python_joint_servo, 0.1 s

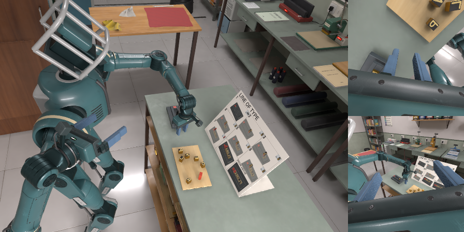R joints -17 66 86 128 -36 71 -21, 232 -291 525, 54 84 -7, 83 -52 22, 110. L joints 83 26 -93 88 -96 87 12, 486 105 85, -3 5 -100, -77 -63 -1, 31. Torso joints 441. Base. Camera 388 -794 1083, 4 71 -71, 100 4 9
right.servo_j([-0.294, 1.148, 1.509, 2.242, -0.623, 1.244, -0.370])
right.gripper.move(0.110)
left.servo_j([1.444, 0.460, -1.622, 1.534, -1.682, 1.515, 0.201])
left.gripper.move(0.031)
torso.move(0.441)
base.move(0.000, 0.000, 0.000)

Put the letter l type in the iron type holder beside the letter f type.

left.servo_j([1.395, 0.447, -1.582, 1.638, -1.827, 1.344, 0.506])
